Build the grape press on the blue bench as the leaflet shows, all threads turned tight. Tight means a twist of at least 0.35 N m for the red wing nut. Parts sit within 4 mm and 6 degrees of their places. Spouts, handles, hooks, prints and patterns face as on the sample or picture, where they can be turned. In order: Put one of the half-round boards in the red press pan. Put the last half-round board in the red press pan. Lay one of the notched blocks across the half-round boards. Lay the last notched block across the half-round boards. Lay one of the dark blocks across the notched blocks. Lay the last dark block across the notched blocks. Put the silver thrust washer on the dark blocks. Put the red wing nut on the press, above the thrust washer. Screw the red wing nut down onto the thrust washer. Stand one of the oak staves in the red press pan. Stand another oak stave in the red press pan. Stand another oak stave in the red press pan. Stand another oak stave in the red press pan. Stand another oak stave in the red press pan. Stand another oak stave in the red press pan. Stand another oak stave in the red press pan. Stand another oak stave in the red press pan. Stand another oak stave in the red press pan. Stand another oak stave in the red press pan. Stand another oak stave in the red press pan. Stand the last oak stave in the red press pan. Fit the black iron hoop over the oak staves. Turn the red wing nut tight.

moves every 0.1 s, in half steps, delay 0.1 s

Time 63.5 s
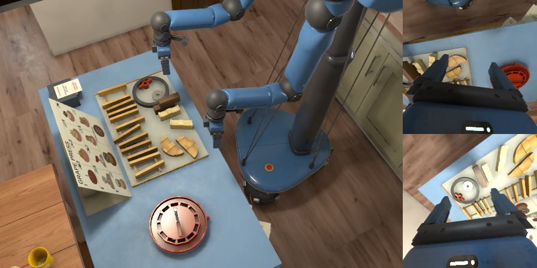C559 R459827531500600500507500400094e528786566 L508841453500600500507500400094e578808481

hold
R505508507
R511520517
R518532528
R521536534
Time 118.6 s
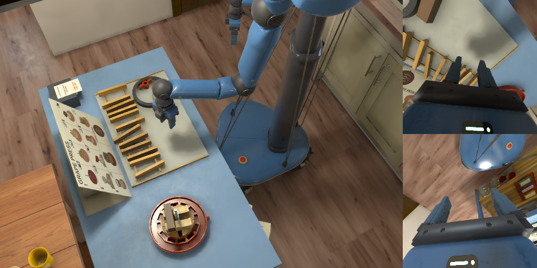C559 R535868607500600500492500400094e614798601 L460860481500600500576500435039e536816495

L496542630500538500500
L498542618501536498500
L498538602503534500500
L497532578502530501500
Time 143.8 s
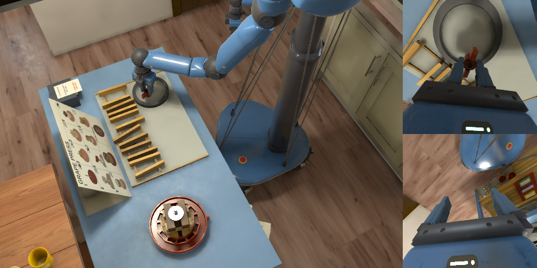C559 R535868607500600500492500400094e614798601 L435872527499600500591501458030e512808507

L529464378498462499500
L529464378500462500500
L530464377500464500500
L530466377498464499500
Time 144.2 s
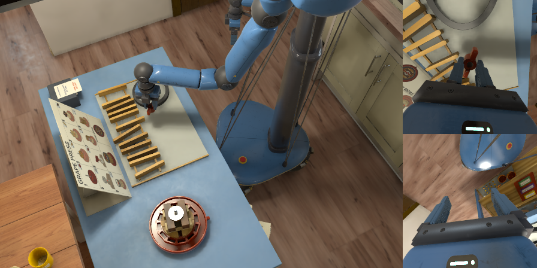C559 R535868607500600500492500400094e614798601 L441864500500600501599500485030e521812498

L529466375498464499500
L529466375498464499500
L529468375498464499500
L529466375498464499500
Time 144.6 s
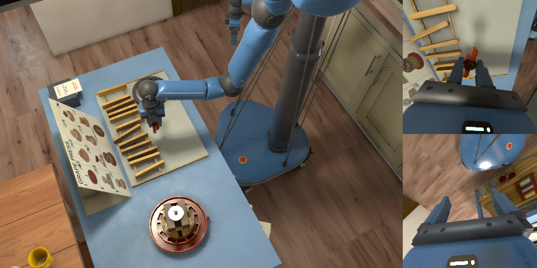C559 R535868607500600500492500400094e614798601 L448857473500600501599500513030e524813491

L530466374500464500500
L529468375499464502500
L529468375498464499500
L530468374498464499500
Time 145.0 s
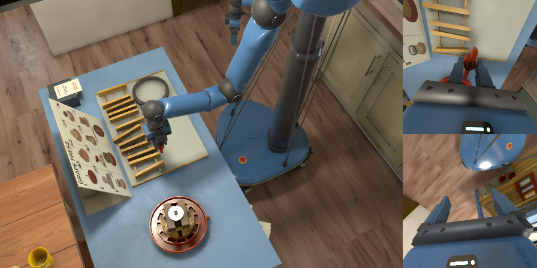C559 R535868607500600500492500400094e614798601 L454850446500600501592500539030e523811483

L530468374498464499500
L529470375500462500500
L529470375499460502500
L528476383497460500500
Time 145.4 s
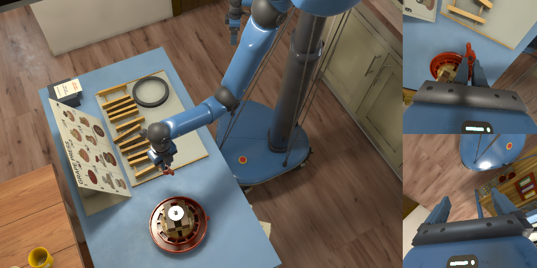C559 R535868607500600500492500400094e614798601 L461843419500600501578499563007e518806470

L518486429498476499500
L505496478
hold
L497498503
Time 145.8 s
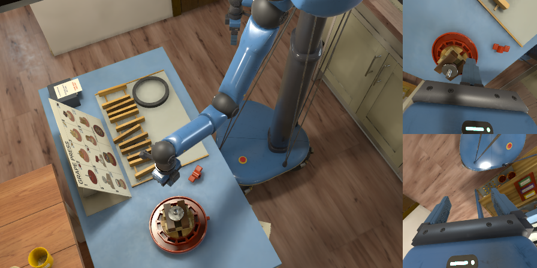C559 R535868607500600500492500400094e614798601 L465840403500600501565500576000e516802460

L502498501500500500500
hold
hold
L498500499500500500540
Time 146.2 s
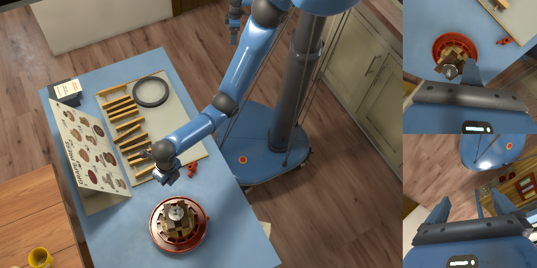C559 R535868607500600500492500400094e614798601 L465840403500600500565500576000e516802460

L499500502500500500540
L499500502500500500540
L500500500500500500540
L500498500500500500540
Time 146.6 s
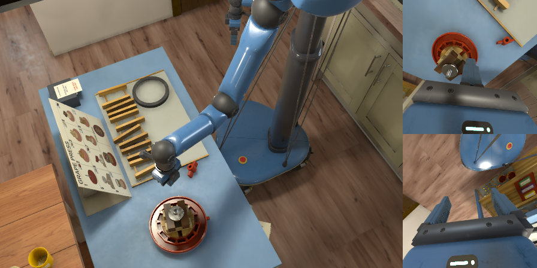C559 R535868607500600500492500400094e614798601 L465840403500600500565500576002e516802460

L500498500500500500529
hold
L500500500
hold
